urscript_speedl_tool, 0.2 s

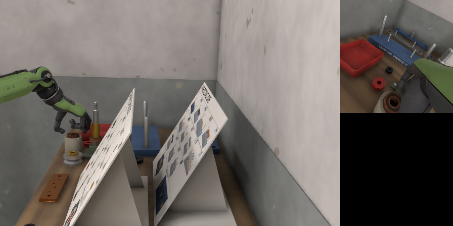R -302 448 1440, -5 98 18, 96 -1 29, 36, tips 16 12 113, 15 83 118, 6 44 74, -10 40 66. Base. Camera 518, 1 25 97, 100 -3 0

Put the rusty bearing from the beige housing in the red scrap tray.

speedl(in_tool([0.003, 0.000, -0.011, 0.05, -0.41, -0.44]), a=5)
rq_move(184)
set_thumb([-0.001, 0.016, 0.017])
set_index([0.001, -0.015, 0.010])
set_middle([0.000, 0.000, 0.000])
set_ring([0.000, 0.000, 0.000])
set_base([0.000, 0.000, 0.00])
